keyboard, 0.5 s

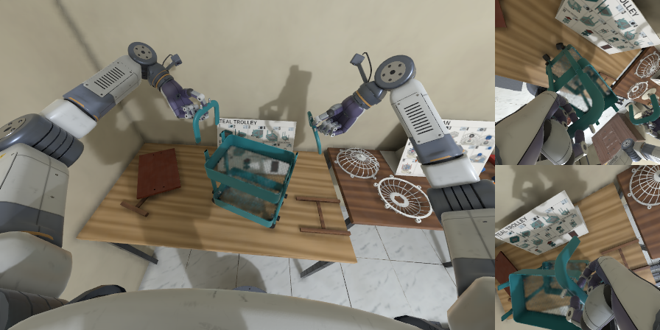R 208 325 438, -88 44 -20, 32 84 43, 8, tips 18 30 107, 18 61 108, 6 45 63, -10 43 56, -22 42 51. L -124 278 466, 89 4 -45, 3 -100 -2, 6, tips 18 -32 107, 18 -60 108, 6 -45 62, -10 -43 56, -22 -42 51. Base. Head 5 49. Camera 768, 0 76 65, 100 0 0

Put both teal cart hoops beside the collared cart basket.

R> a32 r27 s45 k8 e12 j13 x8 L> d9 f13 s10 k3 q2 l3 x6
